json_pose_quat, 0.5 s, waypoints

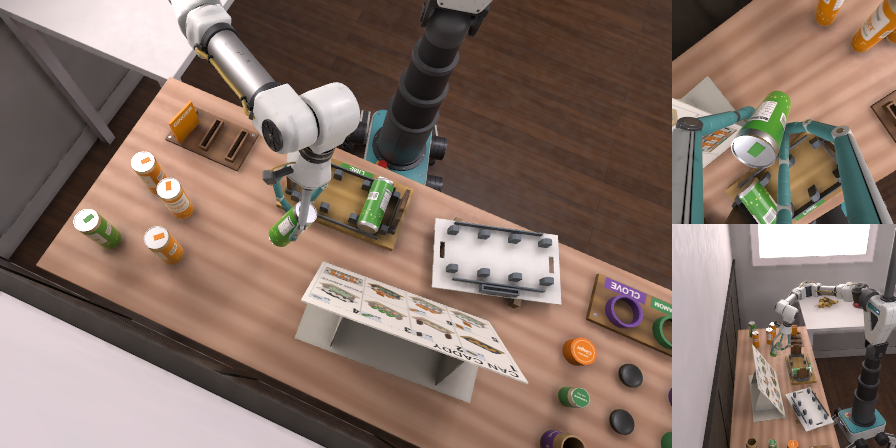R 547 -267 130, 21 -15 -97, -96 -22 -17, 31, tips 0 -53 200, 5 3 196, -5 3 196. Base. Camera 871 -183 991, -35 1 -94, -18 98 7
{"arm": {"position": [0.547, -0.267, 0.130], "rotation": [0.006, -0.769, 0.626, -0.130], "gripper": 0.031, "thumb": [0.000, -0.053, 0.200], "index": [0.005, 0.003, 0.196], "middle": [-0.005, 0.003, 0.196]}, "base": [0.000, 0.000, 0.000]}

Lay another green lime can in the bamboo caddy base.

{"arm": {"position": [0.513, -0.270, 0.143], "rotation": [-0.053, -0.921, 0.363, -0.129], "gripper": 0.016, "thumb": [0.000, -0.042, 0.200], "index": [-0.003, -0.004, 0.192], "middle": [0.003, -0.004, 0.192]}}
